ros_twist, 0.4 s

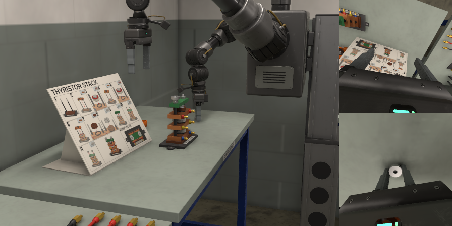R 435 -365 15, 0 0 -100, 34 -94 0, 33. L 449 311 328, 0 0 -100, 0 100 0, 110. Base. Camera -77 1575 487, 31 -92 -22, -95 -32 0

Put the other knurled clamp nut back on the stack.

right_twist: {linear: {x: 0.000, y: 0.000, z: 0.071}, angular: {x: 0.00, y: 0.00, z: 0.00}}
right_gripper: {position: 0.000}
left_twist: {linear: {x: 0.000, y: 0.000, z: 0.000}, angular: {x: 0.00, y: 0.00, z: 0.00}}
left_gripper: {position: 0.110}
cmd_vel: {linear: {x: 0.000, y: 0.000}, angular: {z: 0.000}}
